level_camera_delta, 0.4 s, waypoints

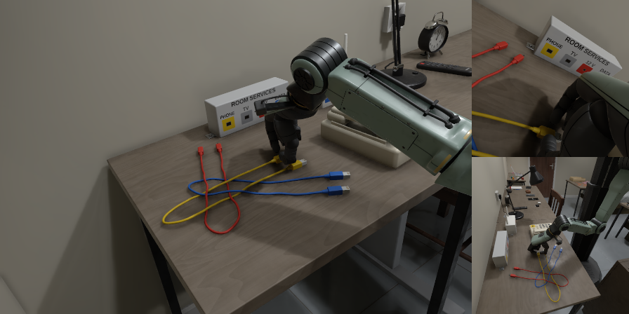R 54 403 659, -4 100 -1, -25 0 97, 9, tips 22 36 128, 24 75 130, 8 52 88, -13 49 79. Base. Camera 1172, -6 51 86, 99 11 0

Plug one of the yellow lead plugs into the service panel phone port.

R497507508500501500502t500499501i500502501m500500501r500499500 B500500500
